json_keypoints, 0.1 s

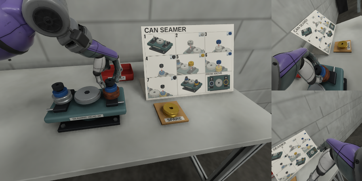R 495 -299 228, 33 77 -56, 91 -42 -4, 96, tips 15 -12 123, 21 106 124, 4 106 125, -13 107 122. L 503 203 135, 0 1 -100, -93 36 1, 36, tips 15 -22 124, 24 -72 125, 7 -72 126, -10 -40 66. Base. Camera 204 25 343, 78 23 -59, 28 -96 0
{"right": {"points": [456.1, -391.3, 294.4, 442.6, -275.2, 230.2, 547.9, -323.6, 225.3], "thumb": [14.9, -12.0, 123.1], "index": [21.1, 105.6, 124.2], "middle": [3.9, 106.3, 125.3], "ring": [-12.5, 106.7, 121.6]}, "left": {"points": [503.8, 201.8, 255.0, 477.3, 213.1, 135.2, 529.5, 193.2, 134.8], "thumb": [15.1, -21.6, 124.1], "index": [23.9, -72.5, 125.3], "middle": [6.6, -72.2, 125.6], "ring": [-10.0, -40.4, 65.6]}, "base": [0.0, 0.0, 0.000]}

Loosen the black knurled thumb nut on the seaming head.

{"right": {"points": [456.2, -391.3, 294.3, 442.7, -275.3, 230.1, 548.0, -323.7, 225.2]}, "left": {"points": [505.4, 202.5, 254.8, 485.7, 223.6, 135.0, 523.4, 182.2, 134.6], "thumb": [14.9, -21.4, 124.1], "index": [23.7, -72.7, 125.1], "middle": [6.6, -72.3, 125.6], "ring": [-10.0, -40.5, 65.1]}}
